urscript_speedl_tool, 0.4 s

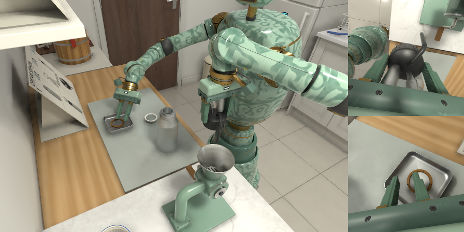R -207 641 770, -22 70 -68, -95 0 31, 28. L 135 424 531, 1 100 0, -90 1 -44, 68. Base. Camera 694, 2 63 78, 100 -3 0

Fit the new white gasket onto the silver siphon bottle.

speedl(in_tool([-0.069, -0.129, -0.143, 0.34, 0.03, -0.32]), a=5) # right
rq_move(191) # right
speedl(in_tool([0.000, 0.000, 0.000, 0.00, 0.00, 0.00]), a=5) # left
rq_move(120) # left
set_base([0.000, 0.000, 0.000])
